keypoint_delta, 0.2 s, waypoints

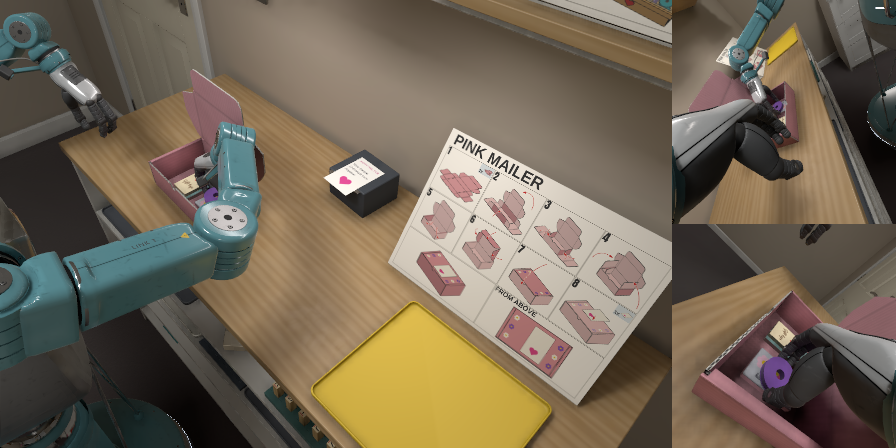R -275 779 865, 0 100 0, -67 0 74, 49, tips 15 13 124, 22 77 126, 4 77 125. L -534 657 950, 0 100 0, -91 0 41, 39, tips 15 -20 125, 21 -74 125, 4 -74 125. Base. Camera 1630, 0 71 70, 100 0 0

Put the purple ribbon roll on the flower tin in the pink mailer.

R500502500491501510510501489t501516498i500489499m500495499 L500500500495500502504500498t500500500i500499500m500500500
